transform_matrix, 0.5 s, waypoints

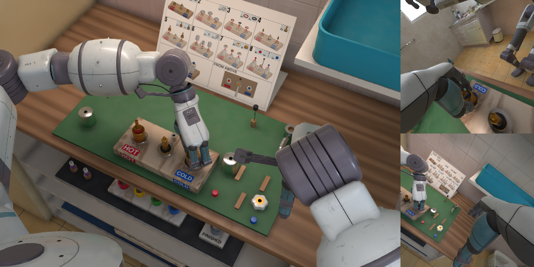R 627 -79 364, 0 0 -100, 90 44 0, 119, tips 21 -14 152, 30 130 154, 6 130 155. L 632 234 80, 1 -2 -100, 20 98 -1, 25, tips 22 -35 153, 35 -81 154, 8 -80 154. Base. Camera 237 -276 1043, 38 46 -80, 76 -65 -1
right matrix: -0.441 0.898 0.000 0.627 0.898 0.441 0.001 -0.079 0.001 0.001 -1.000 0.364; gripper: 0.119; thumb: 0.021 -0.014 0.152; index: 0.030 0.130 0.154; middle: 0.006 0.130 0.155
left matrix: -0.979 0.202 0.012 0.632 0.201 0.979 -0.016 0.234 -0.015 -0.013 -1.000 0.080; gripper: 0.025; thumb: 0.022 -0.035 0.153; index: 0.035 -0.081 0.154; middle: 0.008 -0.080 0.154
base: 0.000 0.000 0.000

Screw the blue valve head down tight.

right matrix: -0.441 0.898 0.000 0.627 0.898 0.441 0.002 -0.079 0.002 0.001 -1.000 0.364
left matrix: -0.385 0.923 0.003 0.631 0.923 0.385 -0.011 0.233 -0.011 -0.002 -1.000 0.082; gripper: 0.011; thumb: 0.025 -0.067 0.141; index: 0.032 -0.065 0.149; middle: 0.009 -0.068 0.149
